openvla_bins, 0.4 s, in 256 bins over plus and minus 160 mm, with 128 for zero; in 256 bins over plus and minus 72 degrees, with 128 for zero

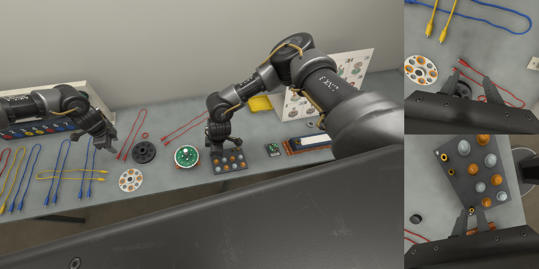R 57 78 768, 0 50 87, -1 87 -50, 20. L -387 46 750, 1 50 87, -19 -85 49, 53. Base. Head -15 60. Camera 1544, 0 -50 -87

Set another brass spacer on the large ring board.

128 130 131 128 128 128 20 128 128 128 128 128 128 123 128 128 128 128 128
